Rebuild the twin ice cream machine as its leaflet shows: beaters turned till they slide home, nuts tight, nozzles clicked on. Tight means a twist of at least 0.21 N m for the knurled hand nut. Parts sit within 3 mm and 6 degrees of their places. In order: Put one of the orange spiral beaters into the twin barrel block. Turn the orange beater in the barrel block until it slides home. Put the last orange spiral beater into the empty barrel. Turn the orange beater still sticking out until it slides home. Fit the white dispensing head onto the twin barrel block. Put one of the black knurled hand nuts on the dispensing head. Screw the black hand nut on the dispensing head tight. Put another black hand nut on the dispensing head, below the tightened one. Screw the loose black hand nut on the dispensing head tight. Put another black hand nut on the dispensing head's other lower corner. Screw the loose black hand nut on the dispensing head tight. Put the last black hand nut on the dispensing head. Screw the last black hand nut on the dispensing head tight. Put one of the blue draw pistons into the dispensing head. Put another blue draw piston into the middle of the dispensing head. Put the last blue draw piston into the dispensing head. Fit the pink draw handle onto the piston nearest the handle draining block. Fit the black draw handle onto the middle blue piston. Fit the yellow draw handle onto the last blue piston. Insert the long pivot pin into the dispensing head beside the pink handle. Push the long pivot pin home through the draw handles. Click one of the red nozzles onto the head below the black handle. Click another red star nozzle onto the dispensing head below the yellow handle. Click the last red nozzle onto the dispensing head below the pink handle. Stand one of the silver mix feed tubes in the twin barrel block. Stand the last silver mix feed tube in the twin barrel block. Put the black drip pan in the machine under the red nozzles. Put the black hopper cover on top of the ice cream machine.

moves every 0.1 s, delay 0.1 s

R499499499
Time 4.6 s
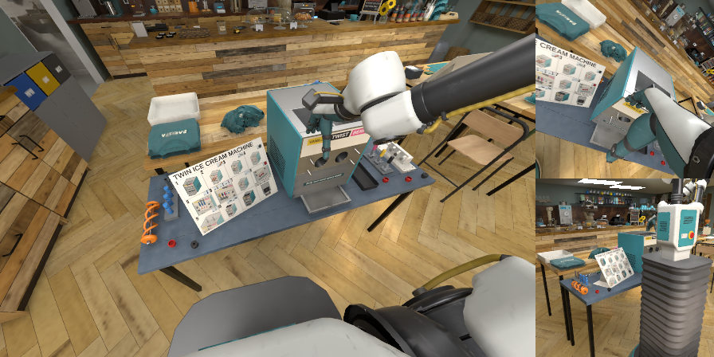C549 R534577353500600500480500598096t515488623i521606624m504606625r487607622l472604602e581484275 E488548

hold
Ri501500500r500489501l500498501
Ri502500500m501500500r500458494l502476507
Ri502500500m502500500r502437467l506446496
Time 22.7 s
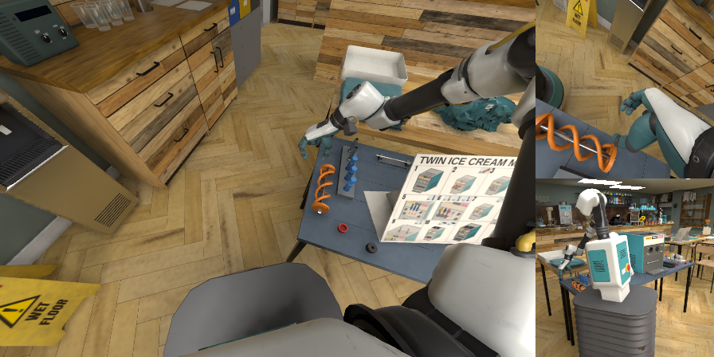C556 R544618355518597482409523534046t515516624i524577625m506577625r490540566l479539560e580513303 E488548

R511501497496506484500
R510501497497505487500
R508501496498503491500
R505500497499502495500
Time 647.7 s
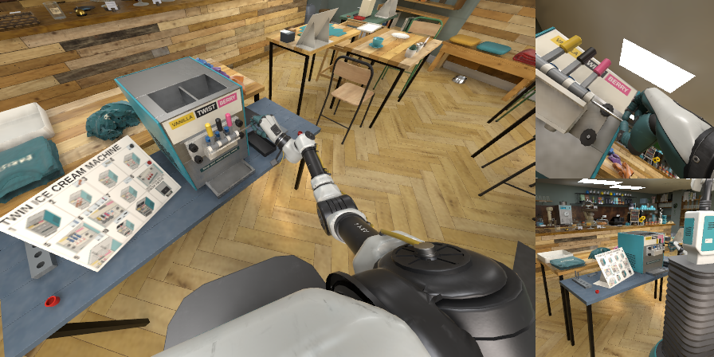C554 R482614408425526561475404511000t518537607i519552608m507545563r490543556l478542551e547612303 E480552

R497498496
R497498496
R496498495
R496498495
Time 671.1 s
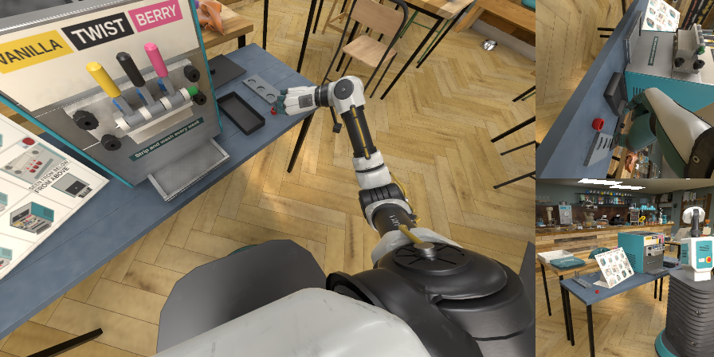C563 R520609380462558572412500452025t515519624i515574626m507543574r490541566l479539559e580603288 E480552

R499498498
hold
hold
hold
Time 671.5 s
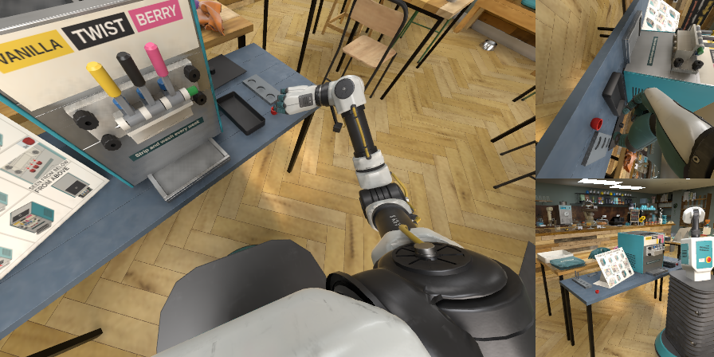C563 R519609381462558571412500452025t515519624i515574626m507543574r490541566l479539559e580603288 E480552

hold
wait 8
R499504500503500502500
R498510502507500504500
R498519503511500506500
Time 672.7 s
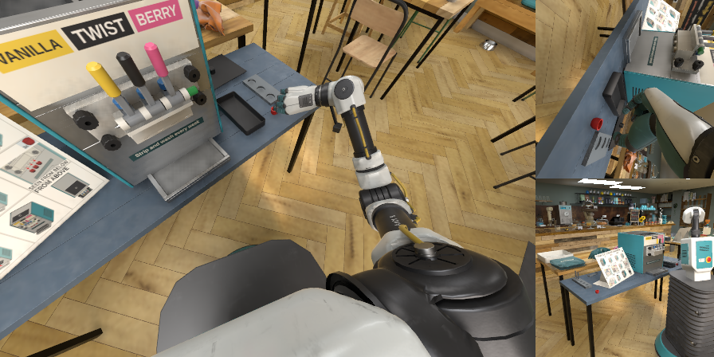C563 R519610381461556573412500452025t515519624i515574626m507543574r490541566l479539559e580604286 E480552

R497523505514500508500
R496527506516500509500
R495525507516500508500
R495522508512500506500
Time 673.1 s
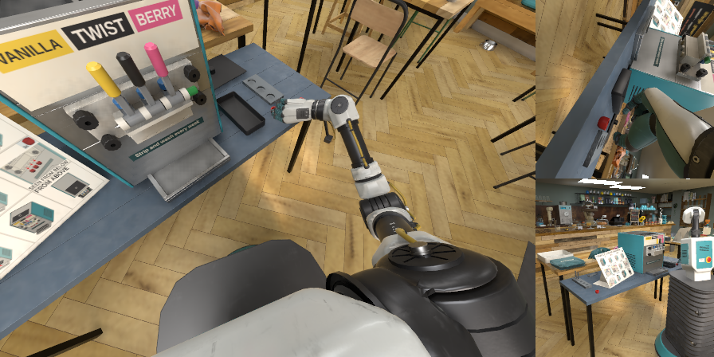C563 R518619384455537582412500452025t515519624i515574626m507543574r490541566l479539559e580608281 E480552

R494516509508500504500
R494510511
R493506510502500501500
R494503509
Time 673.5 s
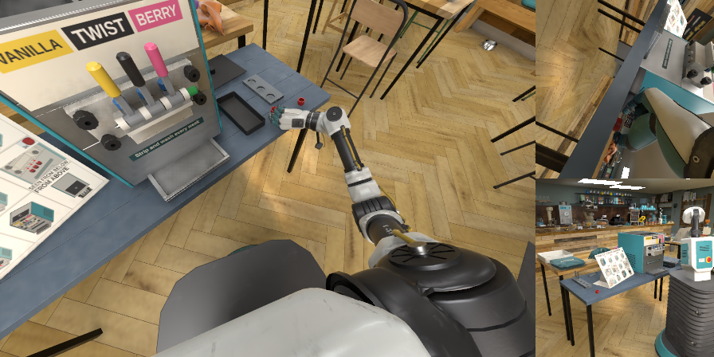C563 R516625388454526585412500452025t515519624i515574626m507543574r490541566l479539559e575610283 E480552

R495502505
R498500503
R499499500
hold
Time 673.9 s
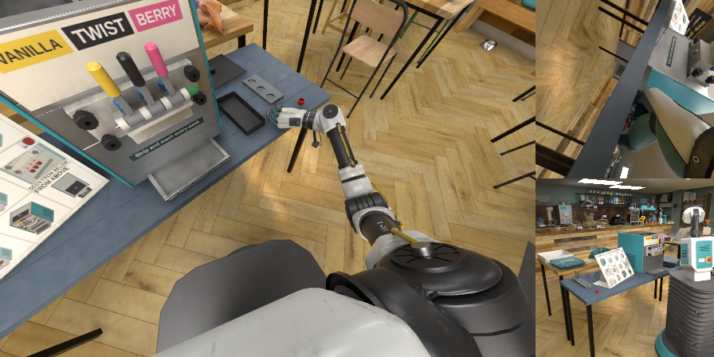C563 R514627391454525585412500452025t515519624i515574626m507543574r490541566l479539559e572610284 E480552

hold
Rt500505500i500494500
hold
Ri500494500
Rt500504500i500494500
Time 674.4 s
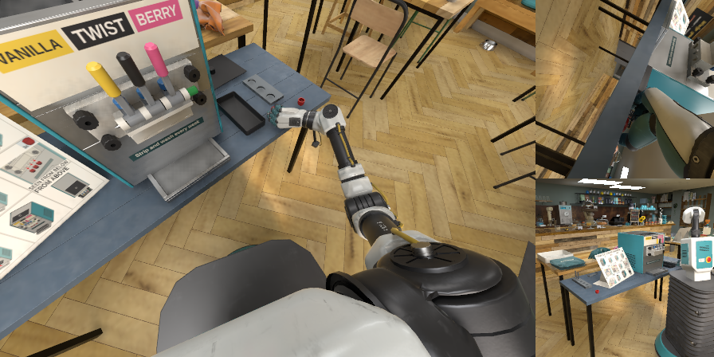C563 R514627391454526585412500452018t515523624i515569626m507543574r490541566l479539559e572610284 E480552

Ri500494500
Rt500504500i500494500
Rt500503499i500496498
Rt501508498i501492497m500500498r500500498l500501498
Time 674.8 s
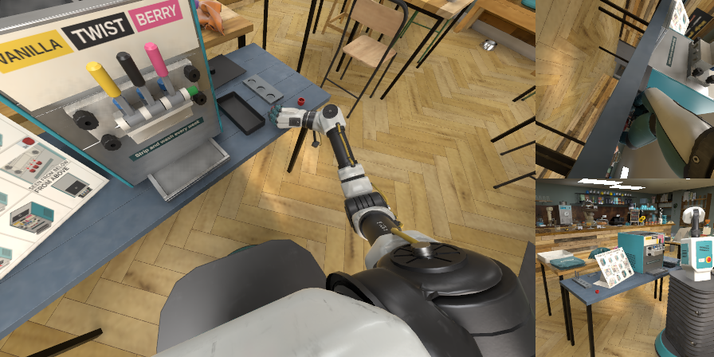C563 R514627391454526585412500452015t515524625i515565626m507543574r490541566l479539559e572610284 E480552

Rt501512497i502489496m500500497r500500497l501500497
Rm500500497l501501497
Rm500500497r500500497l501501498
Rm500500497r500500497l501500498
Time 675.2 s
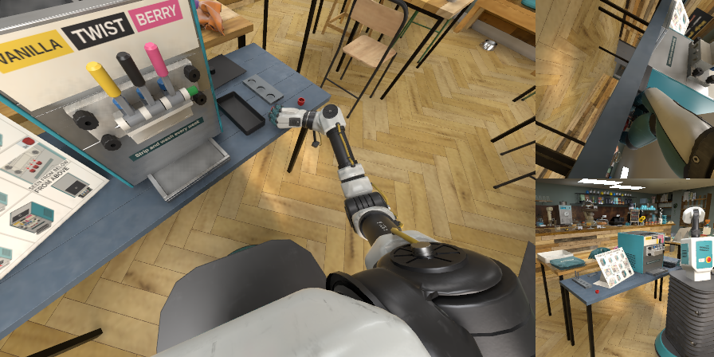C563 R514627391454526585412500452014t515525624i516564625m507543571r490540563l479540556e572610284 E480552

Rm500500497l500500498
Rm500500497r500500497l500500498
hold
Rm500500497r500501497l500501498
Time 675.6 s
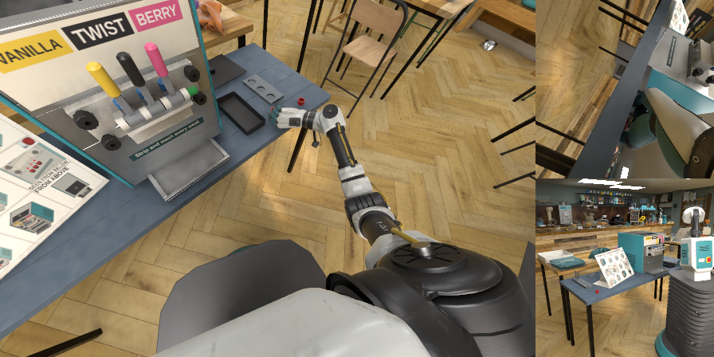C563 R514627391454526585412500452014t515525624i516564625m507544567r490540560l479540554e572610284 E480552

hold
R500498499m500500497r500501498l500501498
hold
R500498500
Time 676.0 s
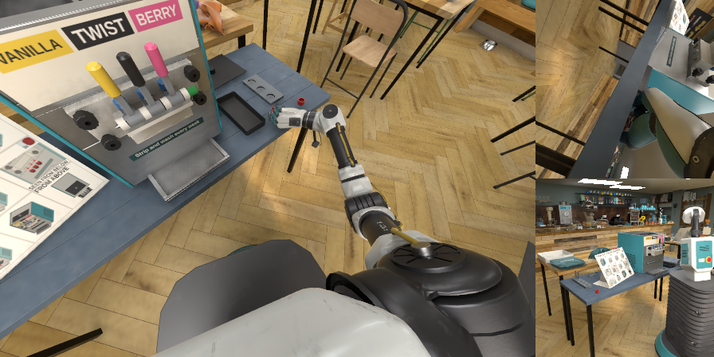C563 R514627391454526585412500452014t515525624i516564625m507544564r490541557l478541552e572610284 E480552

Rm500501499r500501499
hold
hold
R500493498
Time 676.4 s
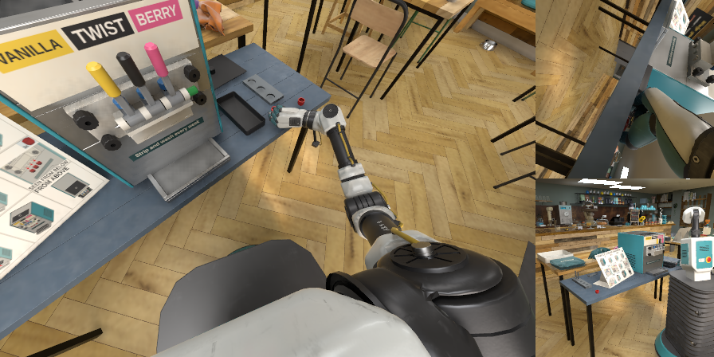C563 R514627391454526585412500452014t515525624i516564625m507545563r490542556l478541551e572610284 E480552

R500488498
R500481499
R499477499
R497473497
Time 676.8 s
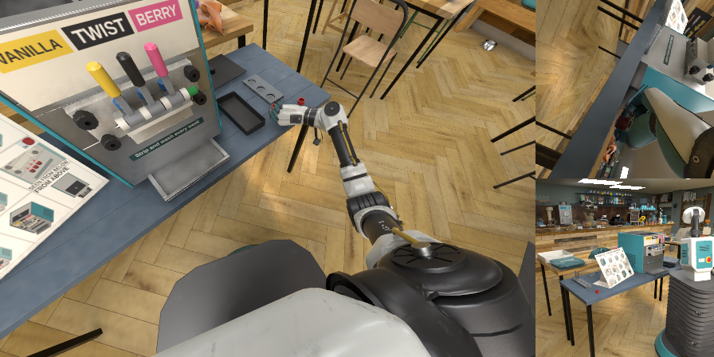C563 R514621391454526585412500452014t515525624i516564625m507545563r490542556l478541551e574609285 E480552

R493473494501499501500
R481474483504497503500
R468476472506494504500
R459478464507493505500
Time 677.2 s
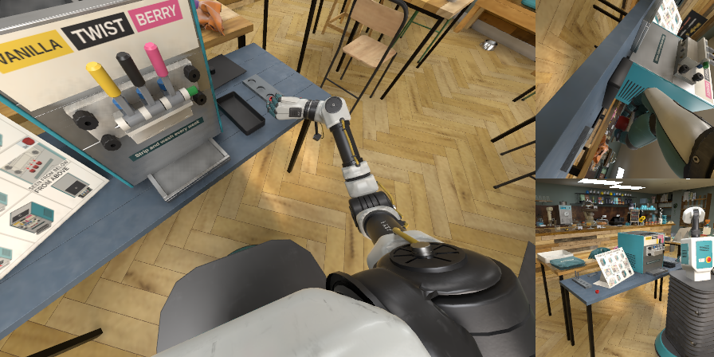C563 R507611385450521584414499449014t515525624i516564625m507545563r490542556l478541551e574610282 E480552

R458479464508493505500
R465483470507494505500
R474487478505495504500
R486492488
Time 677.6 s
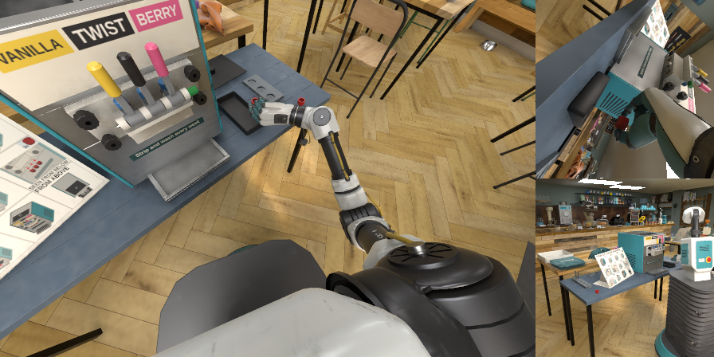C563 R494604373442510581418499442014t515525624i516564625m507545563r490542556l478541551e569616277 E480552

R494497495
hold
hold
hold
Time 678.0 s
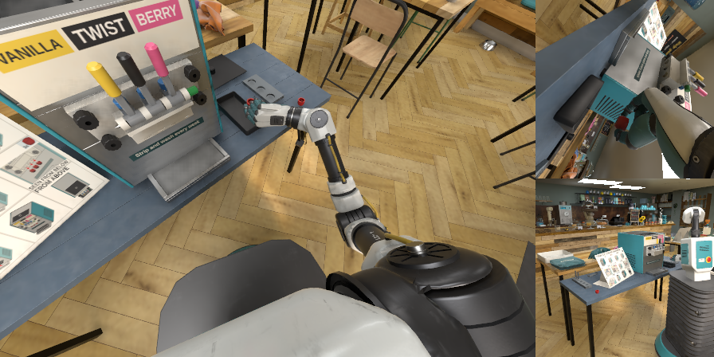C563 R492604372441509581419499441014t515525624i516564625m507545563r490542556l478541551e568617277 E480552

B498503500
B492511500
B483523501
B475533501
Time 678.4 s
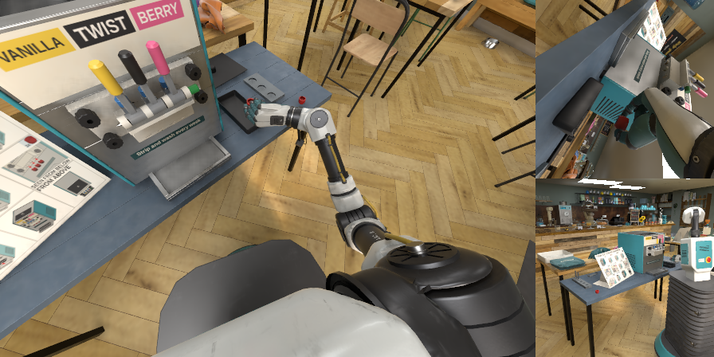C563 R491604371441509580419498441014t515525624i516564625m507545563r490542556l478541551e566616275 E480552

B470540502
B468543502
B470541501
B473536501
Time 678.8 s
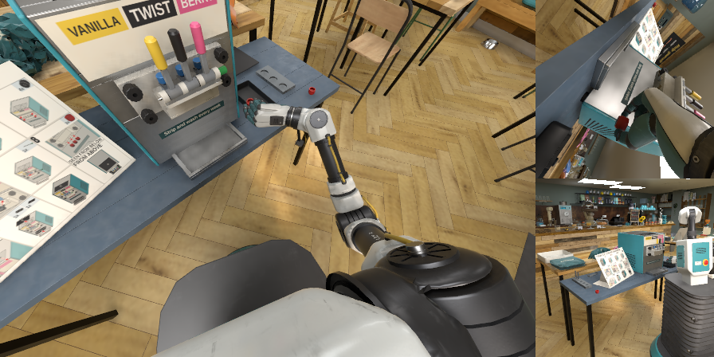C563 R492604372441509580419499441014t515525624i516564625m507545563r490542556l478541551e568617277 E480552

B479528501
B487517501
hold
hold
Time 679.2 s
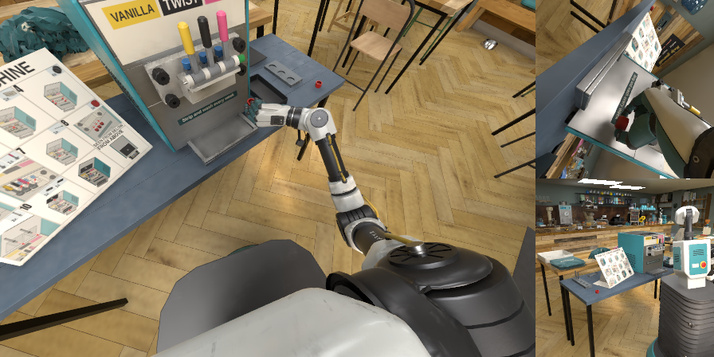C563 R493604373442509581419499441014t515525624i516564625m507545563r490542556l478541551e569617278 E480552

hold
hold
Rt502512497i501491498r499501500
hold
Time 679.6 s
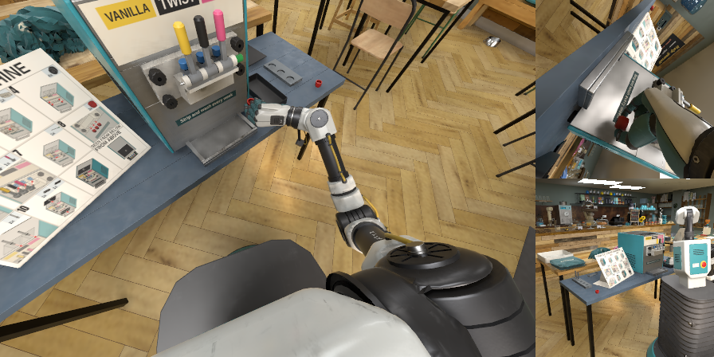C563 R492604372441509580419499441014t515525624i516564625m507545563r490542556l478541551e568617277 E480552

hold
hold
R500498499
hold
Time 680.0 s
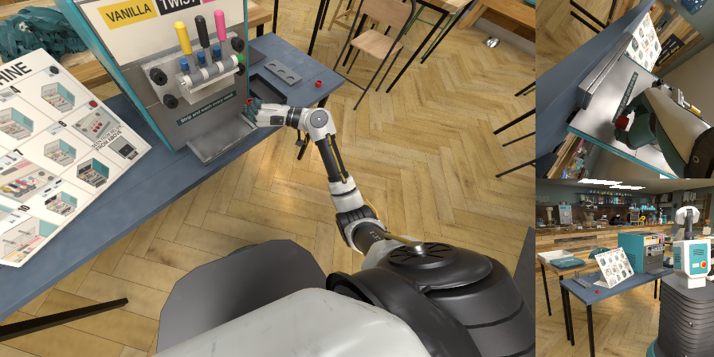C563 R492604372441509580419498441014t516526624i515565625m507545563r490543556l478541551e568617277 E480552

hold
R492495493501499501500
R484492486503498502500
R473487477505496503500t500510498i501489497
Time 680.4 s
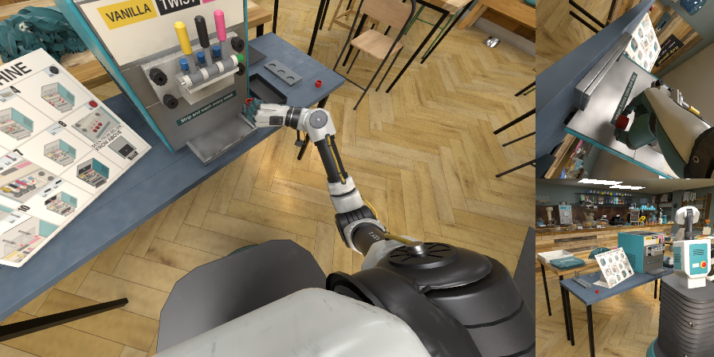C563 R489603370440507580420498440014t516526624i515565625m507545563r490543556l478541551e566618276 E480552

R467484472506494503500
R463482469507494504500
R463483469506494504500
R469485474505495504500
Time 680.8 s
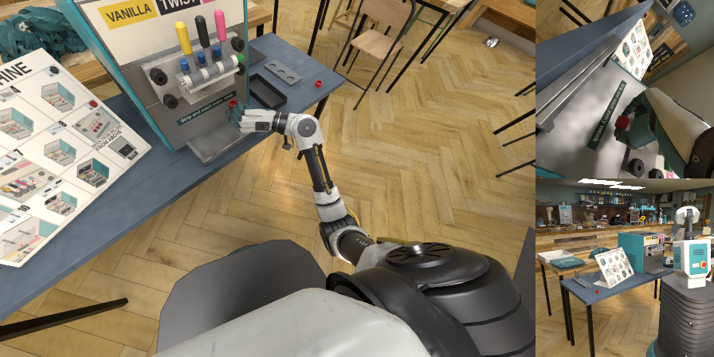C563 R476596359434497575425500434014t516526624i515565625m507545563r490543556l478541551e553623270 E480552

R477488481504496503500
R488493489
hold
hold
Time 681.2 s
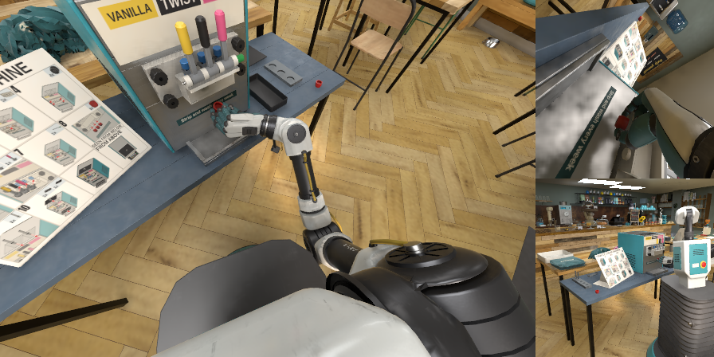C563 R470593354432493573427500432014t516526624i515565625m507545563r490543556l478541551e546625267 E480552

hold
hold
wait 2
R497496501
R494493504t499511497
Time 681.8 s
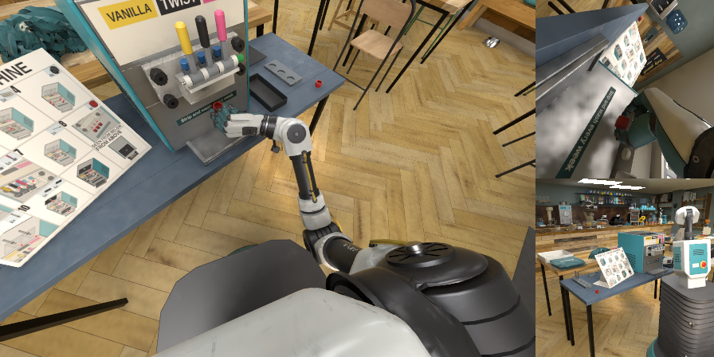C563 R470593354432493573427500432014t516526624i515565625m507545563r490543556l478541551e545625267 E480552

R491490507
R489489508
R489487508
R490488507
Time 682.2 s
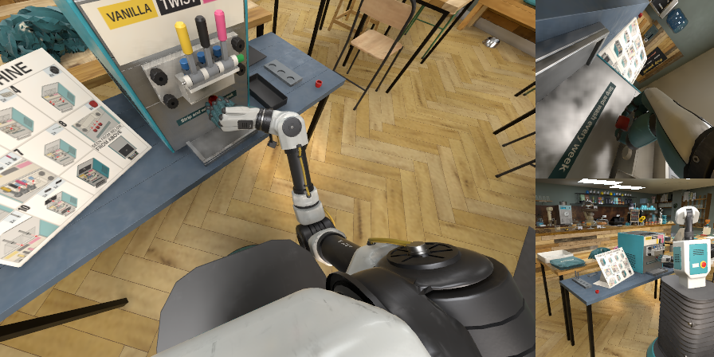C563 R466590357432493573427500432014t514526624i515565625m507545563r490543556l478541551e539623271 E480552

R494490504501499500500
R497493501
R500494499
R500493499
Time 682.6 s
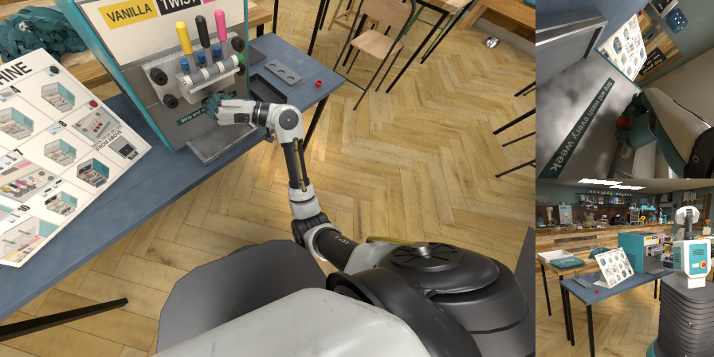C563 R464587359431493572428500431014t514526624i515565625m507545563r490543556l478541551e537622273 E480552

R500494498
R500495497
R501496496
R502497496
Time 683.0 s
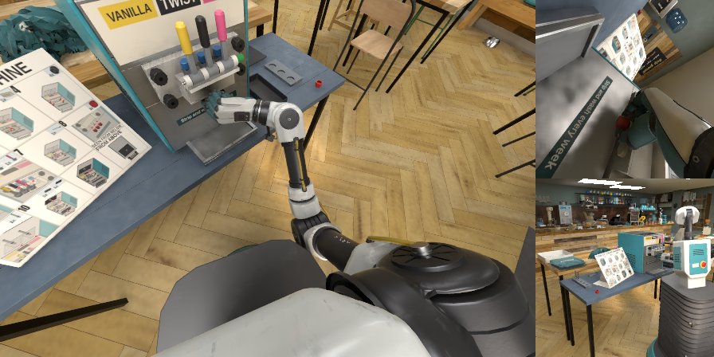C563 R465585358431493572428500431014t514526624i515565625m507545563r490543556l478541551e538622274 E480552

R502498497
R502498497
hold
hold
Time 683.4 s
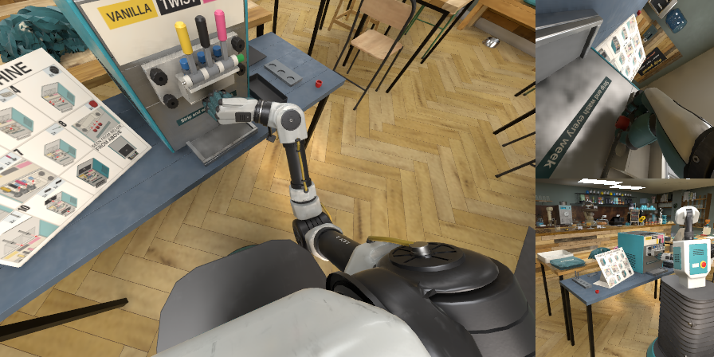C563 R466585357431493572428500431014t514526624i515565625m507545563r490543556l478541551e539622273 E480552

hold
R500497498t502519495i503482494m500500501
Rt503528490i505472489
R500496498t503530489i505471488
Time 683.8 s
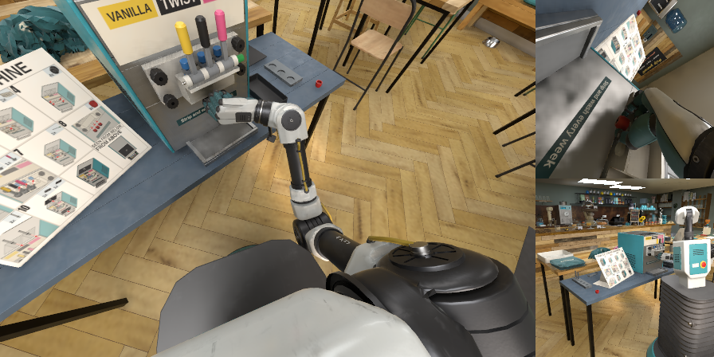C563 R466585357431493572428500431013t515527624i515564625m507544563r490543556l478541551e539622273 E480552

R500496497t503530489i505471488m500501500
R501495497
R501495497m500500499
R501494497
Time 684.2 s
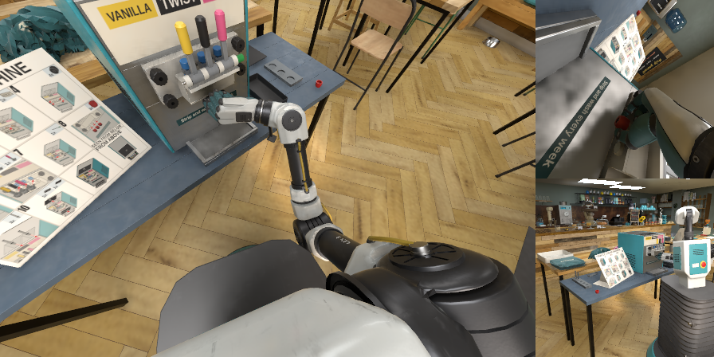C563 R466584357431493572428500431013t516527624i515564625m507545563r490543556l478541551e539622273 E480552

R501493497
R500493498
R500492498
R500492498
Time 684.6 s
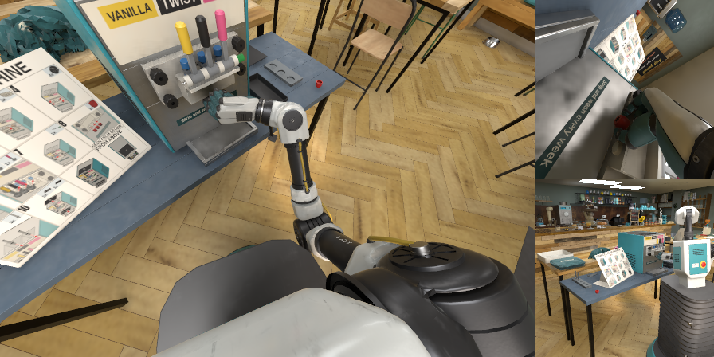C563 R466584357431493572428500431012t518527624i515564625m507545563r490543556l478541551e539622273 E480552

R500491498
Rt498529488i506470487
R500491498
hold
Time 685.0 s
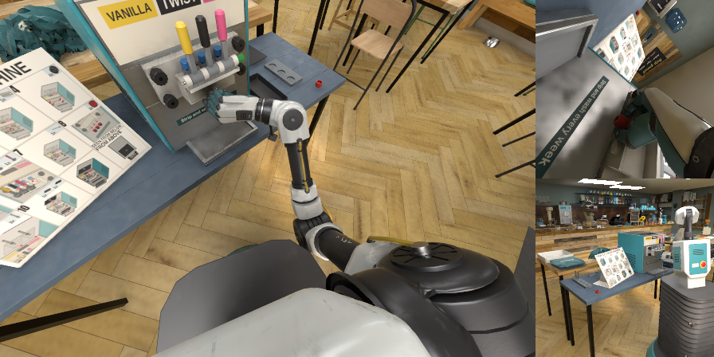C563 R466583357431494572428500431012t519527624i515564625m507545563r490543556l478541551e539622273 E480552

hold
Rt497529489
hold
R500493498
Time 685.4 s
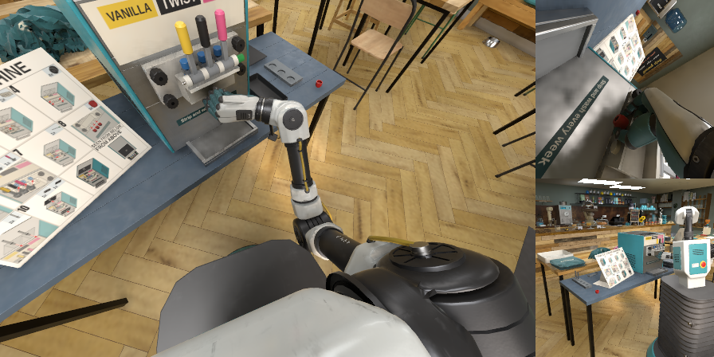C563 R466583356431494572428500431012t519527624i515564625m507545563r490543556l478541551e539622273 E480552

hold
Rt496529489
Rt498515496i503484495
R500494498t501500500i500499500
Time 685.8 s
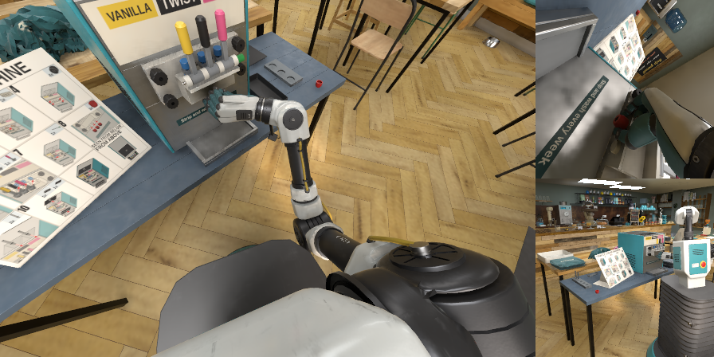C563 R466583357431494572428500431013t518527624i515564625m507545563r490543556l478541551e539622273 E480552

R500496498t501498500i500502500
R499499498t500497500i499504500
R499502499500500500500t499497500
R499503499
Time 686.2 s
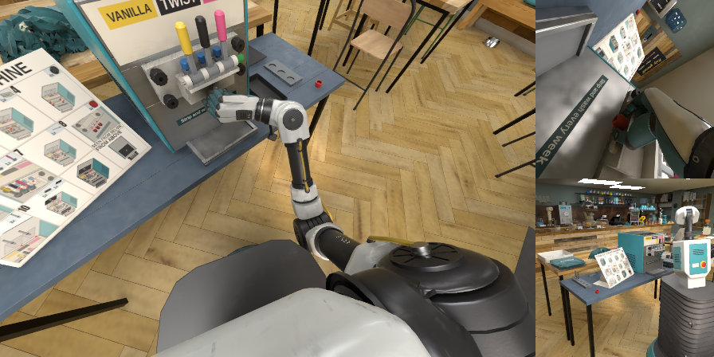C563 R466583357431492572428500431018t519523624i515568625m507545563r490543556l478541551e539622274 E480552

R499504499i500502500
R499505499500500499500t498500500m500499504r500499502l500499502
R502505496t497501500m500498507r500500504l501498505
R505505493m499499508r500499504l500499504
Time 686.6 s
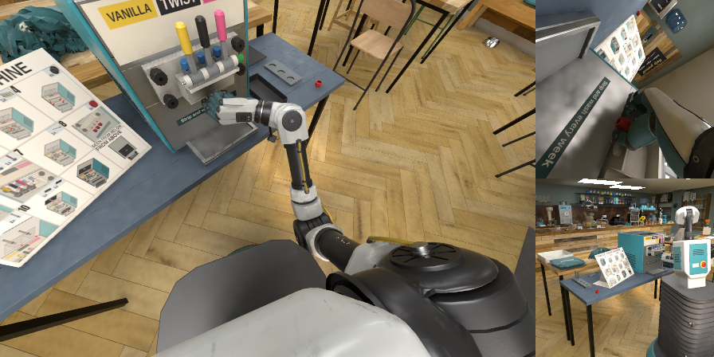C563 R466585357431493572428501431019t517522624i515570625m507543566r490542558l478540553e540623273 E480552

R510505488t498501500m499500506r501497504
R513507484t499501500m500500502r500498504l500500502
R515508483m500500502r500499505
R513507485m500500502
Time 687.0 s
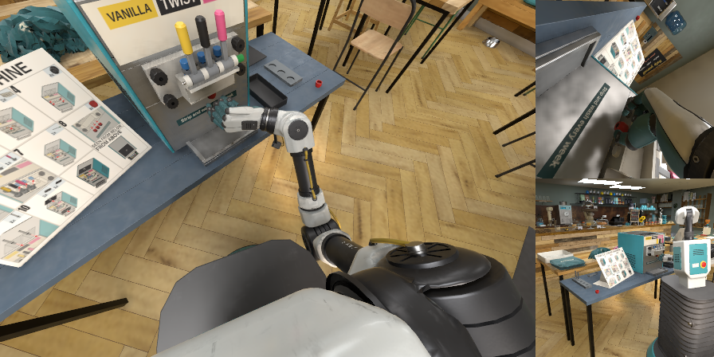C563 R471589351431493572427501431018t515523624i515570626m506543572r490540564l478540557e547624268 E480552

R508503489l500500502
R503501494m500501502
hold
Rl501500501
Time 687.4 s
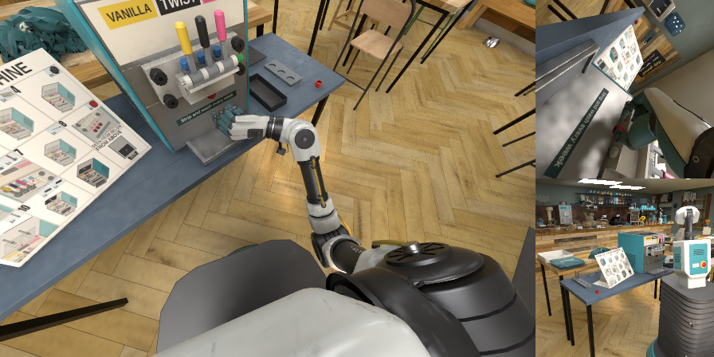C563 R473590349431493572428501431018t515524624i515570626m506544574r490540566l478540558e552625265 E480552

hold
R501498501t500496500i500504500
R509500507498503499500
R519502516495507499500
R531505527492511498500l500499501
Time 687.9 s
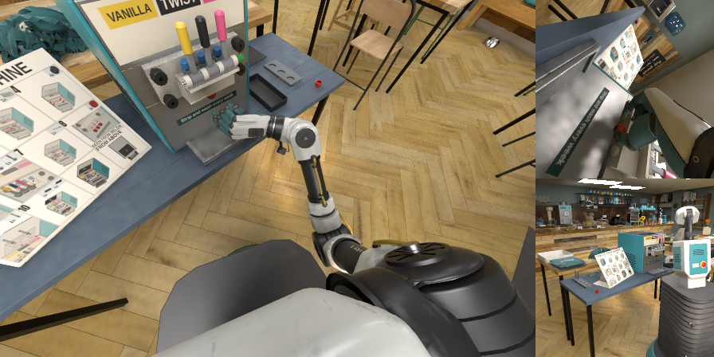C563 R476591351433495574426500433023t515520624i515574626m506544574r490540566l479540559e556624267 E480552

R541507535490514498500
R546507540489516498500
R547507541489517498500
R546506541489517497500
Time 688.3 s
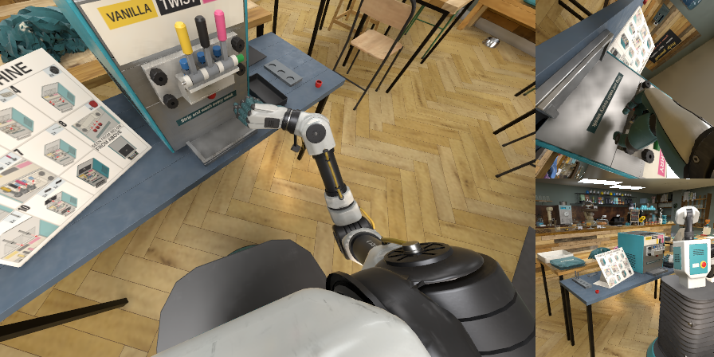C563 R493594366448508585415494448024t515520624i515574626m506544574r490540566l478539560e571618272 E480552

R546507541489517497500
R545507541489516497500
R546507542489517497500
R546507542489517497500
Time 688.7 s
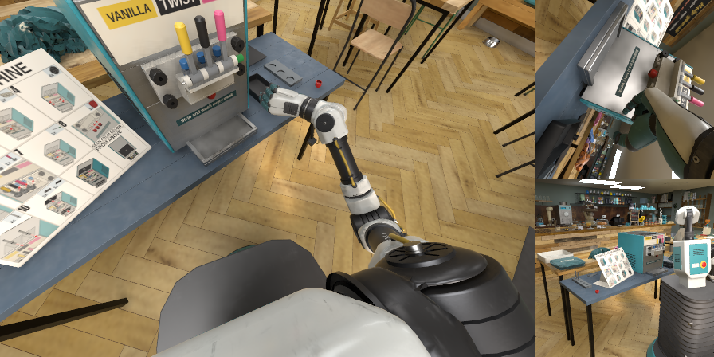C563 R512599383468524592405491470024t515520624i515574626m506544574r490540566l478539560e578611278 E480552

R546507542489517497500
R545507542489517497500
R546507543489517497500
R545508543489517497500
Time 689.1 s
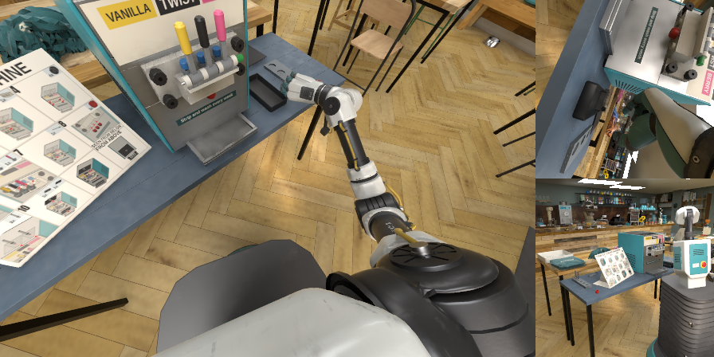C563 R531603401491539592401491493024t515520624i515574626m506544574r490540566l478539560e577606287 E480552

R546508543489517497500
R545507542489517497500
R544507541489516497500
R535506534491513497500
